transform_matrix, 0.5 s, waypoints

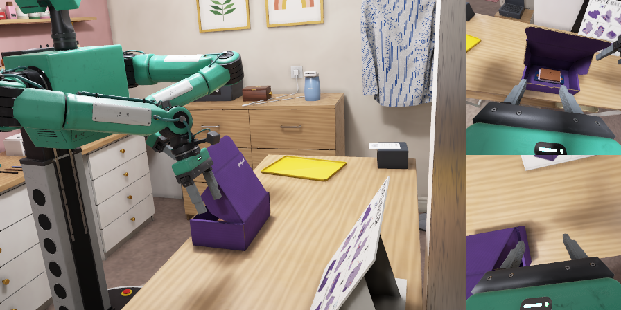R 663 -216 174, 34 3 -94, 11 -99 0, 80. L 464 3 209, 80 9 -60, 11 -99 -1, 70. Base. Camera 1219 -1079 586, -47 84 -28, 88 46 -8
right matrix: 0.935 0.112 0.336 0.663 0.107 -0.994 0.034 -0.216 0.338 0.004 -0.941 0.174; gripper: 0.080
left matrix: 0.594 0.111 0.797 0.464 0.062 -0.994 0.093 0.003 0.802 -0.006 -0.597 0.209; gripper: 0.070
base: 0.000 0.000 0.000

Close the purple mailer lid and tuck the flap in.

right matrix: 0.987 0.117 -0.106 0.734 0.116 -0.993 -0.017 -0.126 -0.107 0.004 -0.994 0.146
left matrix: 0.657 0.113 0.745 0.513 0.074 -0.994 0.085 -0.030 0.750 0.000 -0.662 0.261
